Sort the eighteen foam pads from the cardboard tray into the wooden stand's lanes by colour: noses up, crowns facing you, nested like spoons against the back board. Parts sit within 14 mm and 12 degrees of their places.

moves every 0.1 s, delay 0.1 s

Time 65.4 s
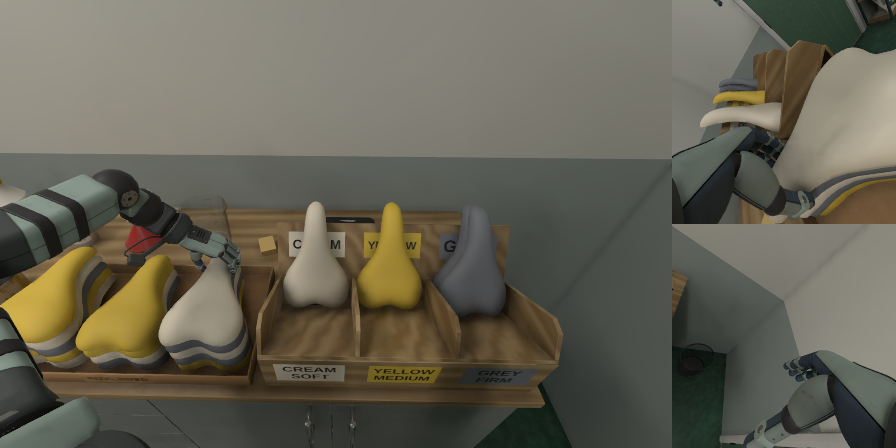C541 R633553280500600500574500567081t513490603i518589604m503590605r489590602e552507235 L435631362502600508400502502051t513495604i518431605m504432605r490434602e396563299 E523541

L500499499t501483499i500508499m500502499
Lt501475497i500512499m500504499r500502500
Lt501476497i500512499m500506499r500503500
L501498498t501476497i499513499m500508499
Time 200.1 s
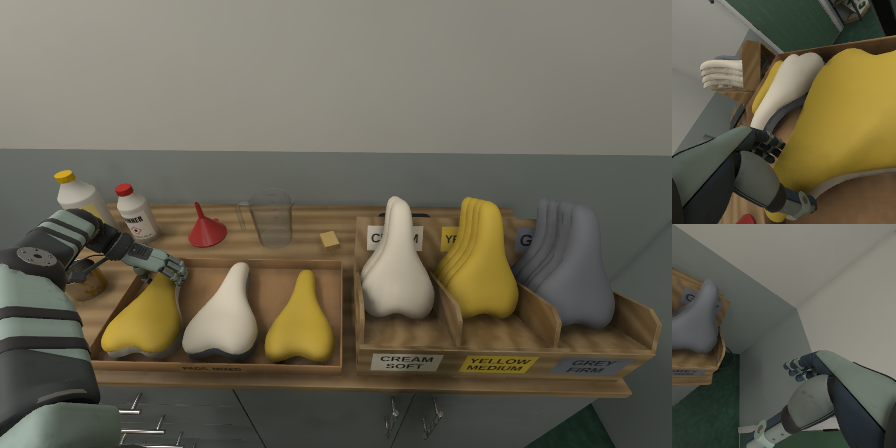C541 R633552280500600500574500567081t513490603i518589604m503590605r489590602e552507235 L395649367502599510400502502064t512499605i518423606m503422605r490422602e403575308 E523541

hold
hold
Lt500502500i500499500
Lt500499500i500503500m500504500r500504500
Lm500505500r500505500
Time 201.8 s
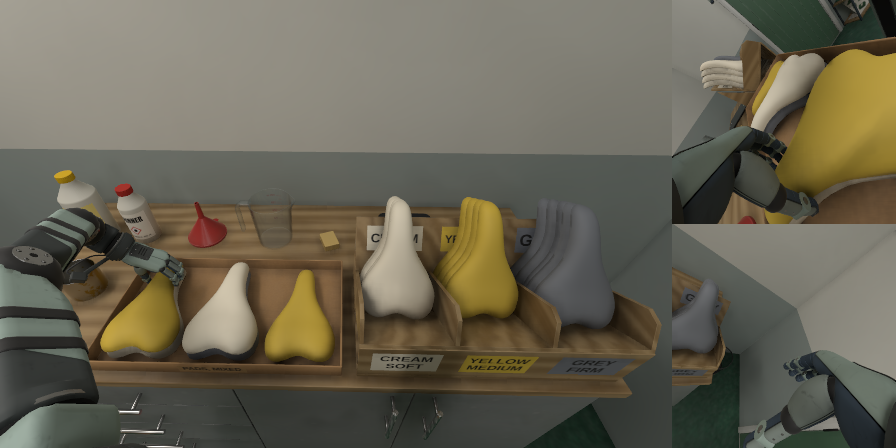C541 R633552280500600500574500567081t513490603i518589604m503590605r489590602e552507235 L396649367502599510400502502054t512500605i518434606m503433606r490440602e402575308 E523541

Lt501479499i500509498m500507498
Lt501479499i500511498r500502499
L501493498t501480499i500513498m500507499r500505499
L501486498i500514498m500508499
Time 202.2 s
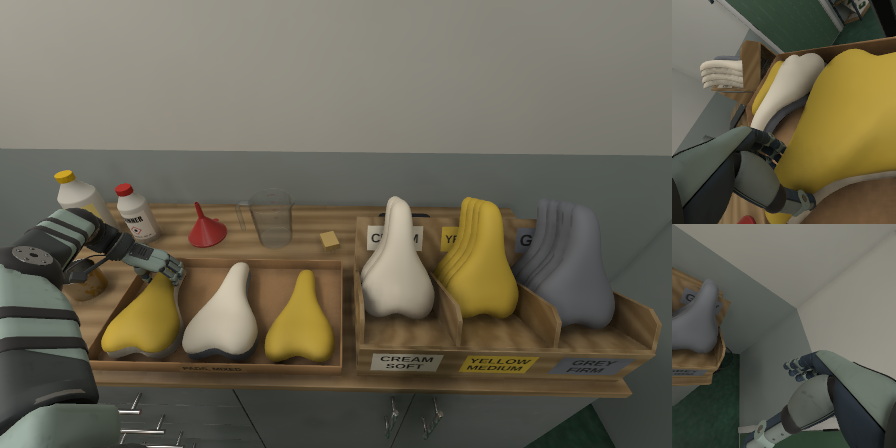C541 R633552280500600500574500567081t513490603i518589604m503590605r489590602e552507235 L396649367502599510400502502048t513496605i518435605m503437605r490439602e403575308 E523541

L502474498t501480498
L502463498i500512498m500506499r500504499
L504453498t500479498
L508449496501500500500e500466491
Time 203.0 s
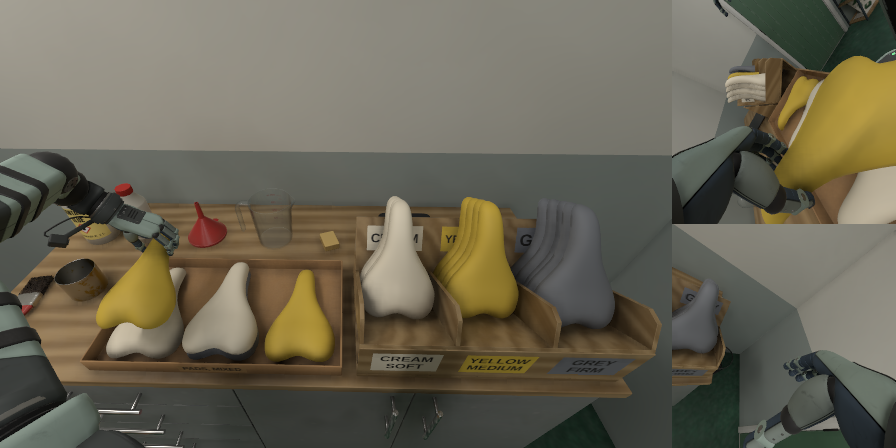C541 R633552279500600500574500567081t513490603i518589604m503590605r489590602e552507235 L406619366502599515400502502043t513494605i518438605m503440605r490442602e400554300 E523541

L547474491506500500500e484507482
L545477492506500500500e485523492
L544479491506500500500e488528497
L546479491506500500500e493521499
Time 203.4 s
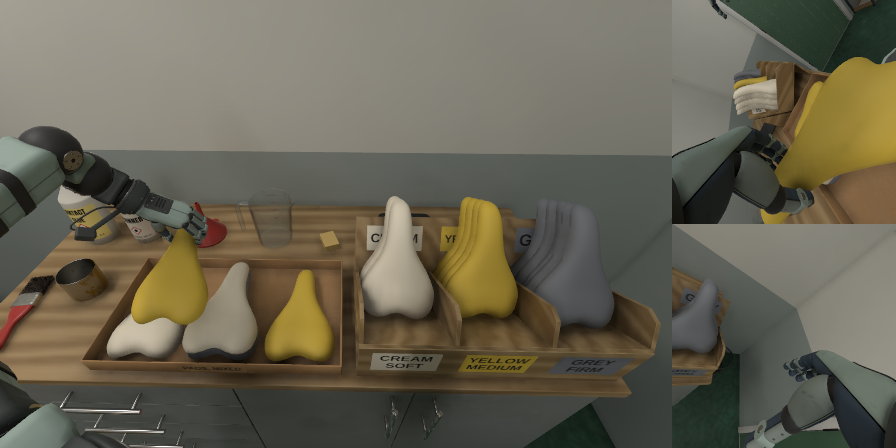C541 R633552280500600500574500567081t513490603i518589604m503590605r489590602e552507235 L428608363502597525400501502040t513493605i517439605m504441605r490443601e392559291 E523541

L549479490506500500500e496516501
L552479490507500499500e500508503
L552480491507501499500t500480497r500503500e503502506
L552480491507501499500e506495508
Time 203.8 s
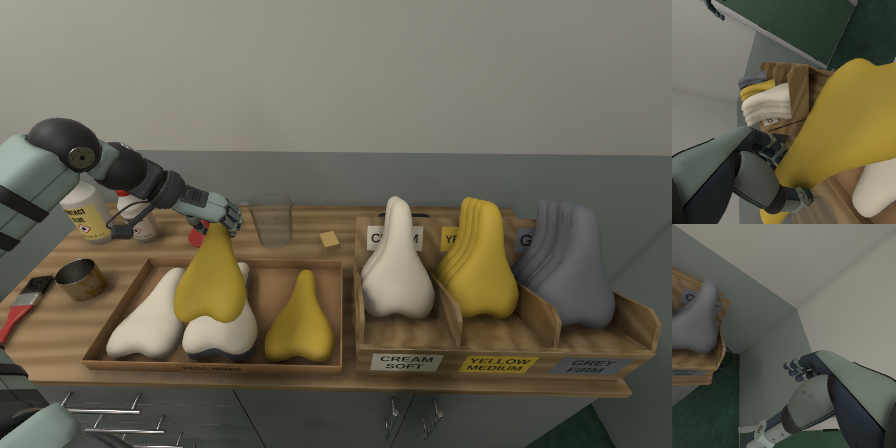C541 R633552280500600500574500567081t513490603i518589604m503590605r489590602e552507235 L447600360501594533400501502038t513491605i517440605m504442605r490444601e391563291 E523541

L552482492507500499500e509488509
L552482492507500499500
L553484492507501500500
L553484492508501500500i500511497r500503500
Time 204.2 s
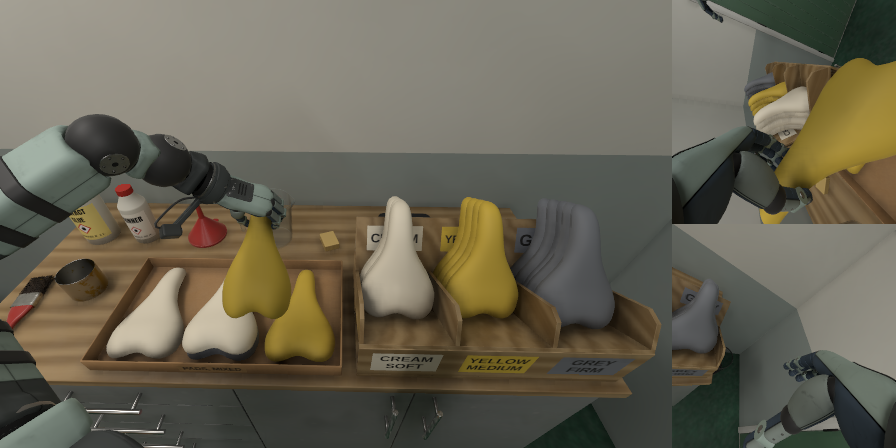C541 R633552280500600500574500567081t513490603i518589604m503590605r489590602e552507235 L472593357501590544400500503036t512490604i517441605m504443604r490445602e397555296 E523541

L553484492508501499500t501478496i500515496m500509498
L553485492507500499500
L553486493508500500500t501478496r501504499
L553487493508501500500
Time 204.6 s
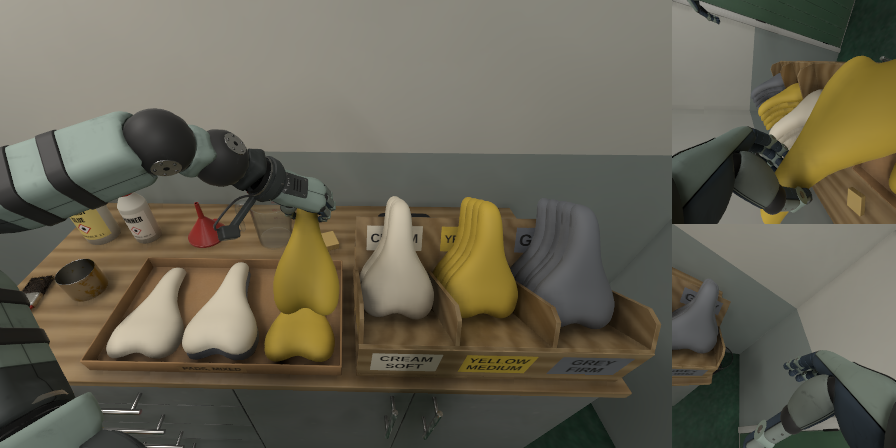C541 R633552280500600500574500567081t513490603i518589604m503590605r489590602e552507235 L491587355501585552400500503034t512490604i518443605m504445605r489446602e405546300 E523541

L553488494508501499500
L553488494508500499500
L553489495508500500500
L554489495508501500500
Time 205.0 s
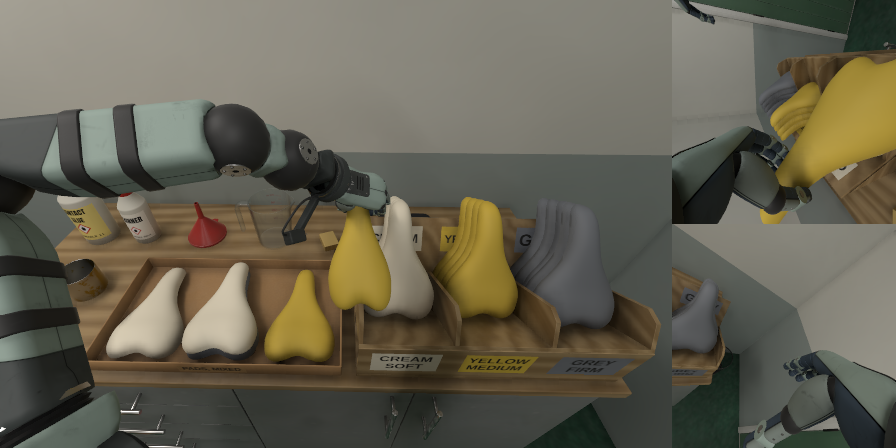C541 R633552280500600500574500567081t513490603i518589604m503590605r489590602e552507235 L517581354502578563400499503032t513489604i518444605m504446604r490447601e427532306 E523541

L553491496508500500500
L553492496509500499500e552490504
L553493497509500499500e553494503
L553494498509501500500e554496500
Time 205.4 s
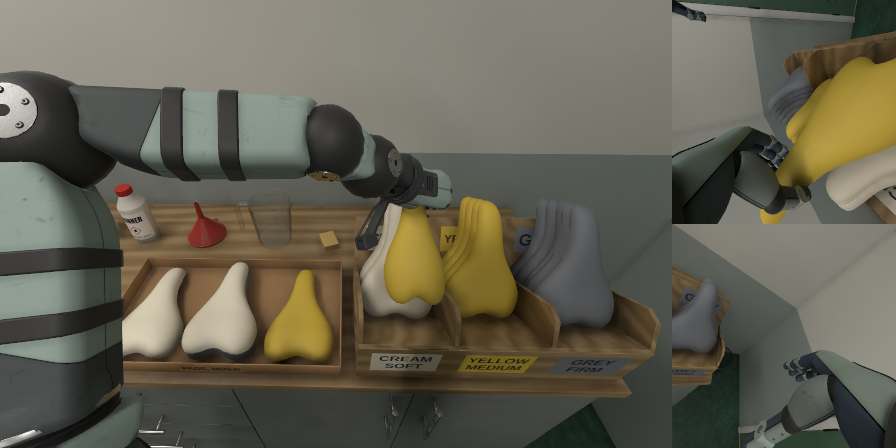C541 R633552280500600500574500567081t513490603i518589604m503590605r489590602e551507235 L540578353502569572400499503030t513488604i518445605m504446604r490448601e449526307 E523541

L553495499509501500500e555499496
L553496500509500500500e555504494
L552498502509500500500
L551500503510500500500
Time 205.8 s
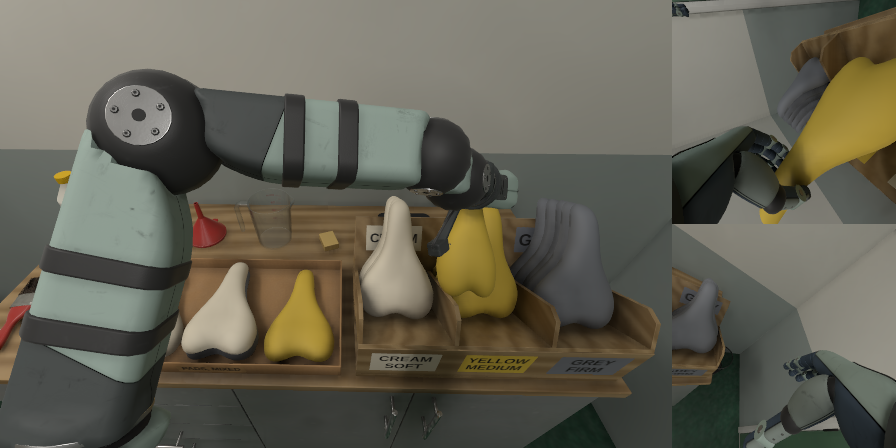C541 R633552279500600500574500567081t513490603i518589604m503590605r489590602e551507235 L560576354502561580400498503029t513488604i518445605m504447604r490448601e466526305 E523541

L544502504509501499500
L533502503507501499500
L519501503505500500500
Lt501484497i499509498m500504499
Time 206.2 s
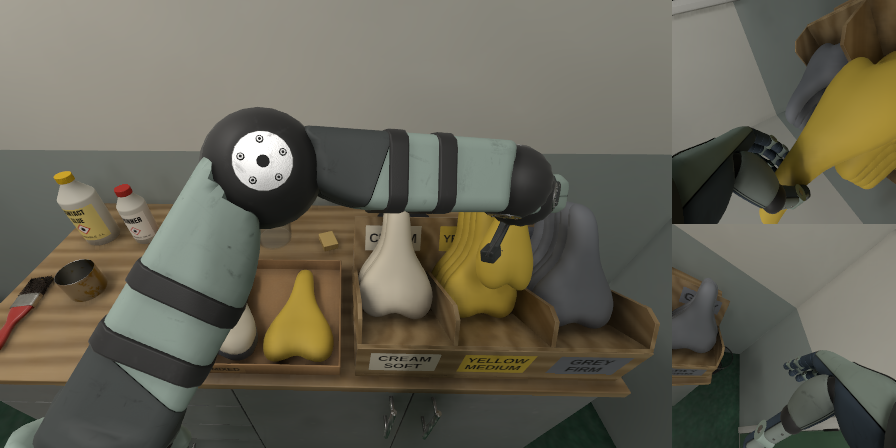C541 R633552279500600500574500567081t513490603i518589604m503590605r489590602e550507235 L578577356502551586400498504029t513487604i518445605m504447604r490448601e485531301 E523541

L499499500t500488498i499507498m500503499
hold
hold
Li500507498
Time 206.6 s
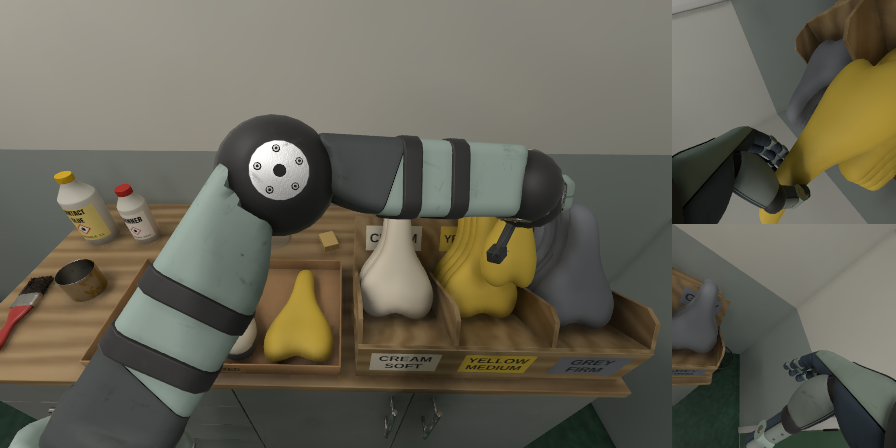C541 R633552279500600500574500567081t513490603i518589604m503590605r489590602e551507235 L579577357502550587400498504029t513487604i517445605m503447604r490448601e488532300 E523541

hold
L497500500
L496500500
L496500500
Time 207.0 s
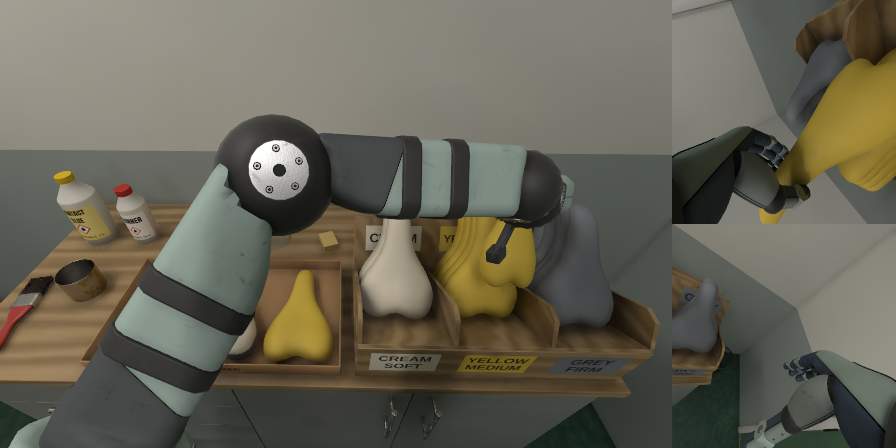C541 R633552279500600500574500567081t513490603i518589604m503590605r489590602e551507235 L579577357502550587400497504029t513487604i518445605m503447604r490448601e488532301 E523541

hold
hold
L499500499
L498506496
L498515492
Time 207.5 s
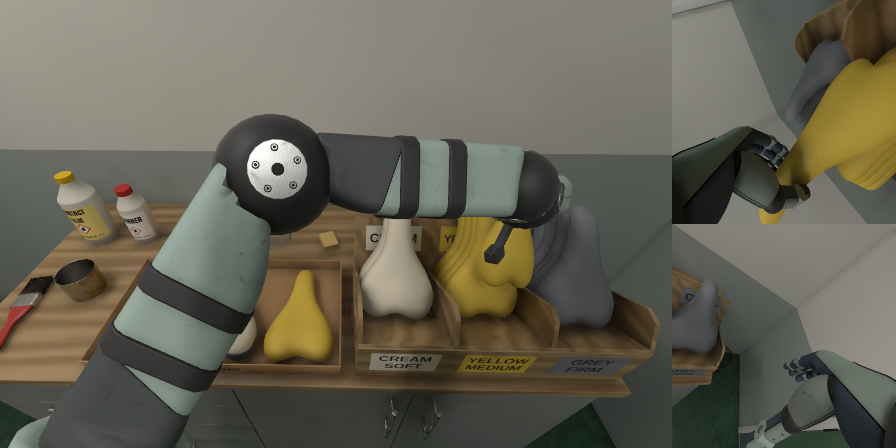C541 R633552279500600500574500567081t513490603i518589604m503590605r489590602e551507235 L579578357502550587400498504029t513487604i518445605m503447604r490448601e488532301 E523541

L497526487501499500500
L498536484e509513505
L498540484501499501500e511516506
L498540488
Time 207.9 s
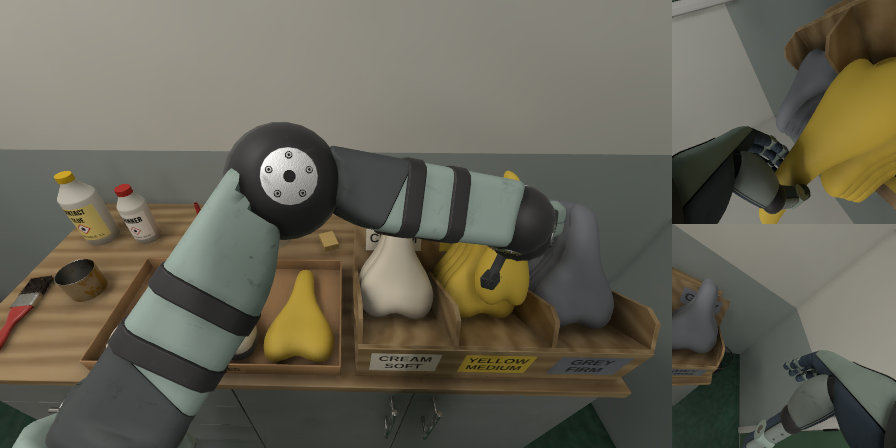C541 R633552279500600500574500567081t513490603i518589604m503590605r489590602e551507235 L578590352501549587400497503029t513487604i518445605m503447604r490448601e491536303 E523541

L498530498
L498520507
L498511511
L498508509t500491499i500505499
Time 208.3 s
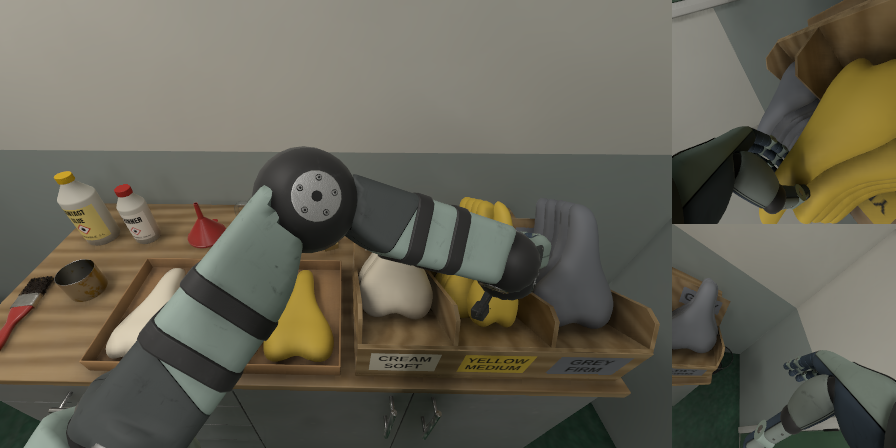C541 R633552280500600500574500567081t513490603i518589604m503590605r489590602e551507235 L578602351500549587400496502029t513487604i518445605m503447604r490448601e493541304 E523541

Lt500497500i500502500m500501500r500501500
Lt500501500i500499500m500499500r500499500
hold
Li500499500m500499500r500498500
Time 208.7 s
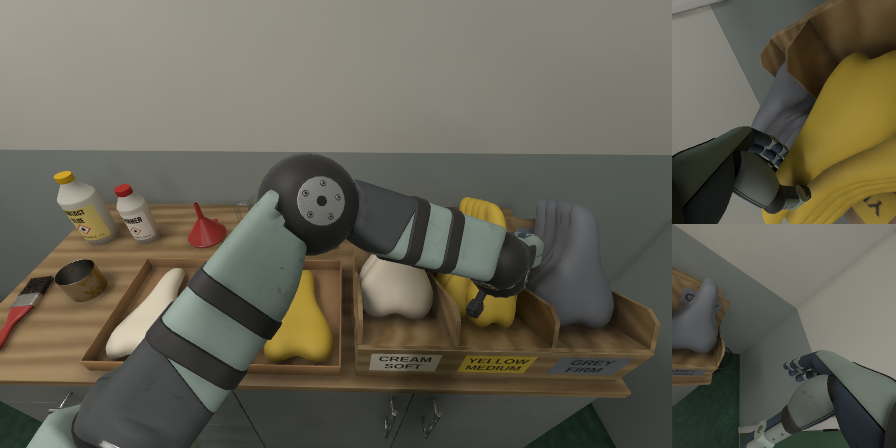C541 R633552279500600500574500567081t513490603i518589604m503590605r489590602e551507235 L578604354500549587400496502031t513488604i518444605m503446605r490448601e493542305 E523541

L498500500t500501500i500499500m500499500r500498500
Lt500502500i500497500m500497500r500496500
Lt500506500i500490500m500490500r500491500
Lt500507500i500487500m500485501r500488501
